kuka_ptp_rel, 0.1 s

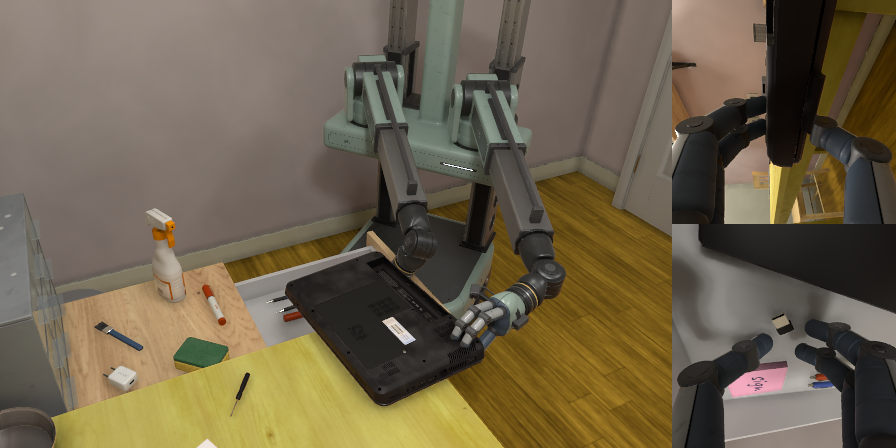R joints -34 77 261 -21 -91 57, 605 99 20, 2 -42 -91, 93 -32 17, 23, tips 0 -19 144, 12 26 147, -12 17 146. L joints 27 81 270 89 -50 -96, 879 384 256, 91 -40 -12, -11 4 -99, 25, tips 0 21 145, 12 -20 145, -12 -20 146. Torso joints 373. Camera 1652 529 1000, -74 -38 -55, -46 89 1

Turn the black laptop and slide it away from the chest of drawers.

R: GRIP(29.9)
L: GRIP(9.4)
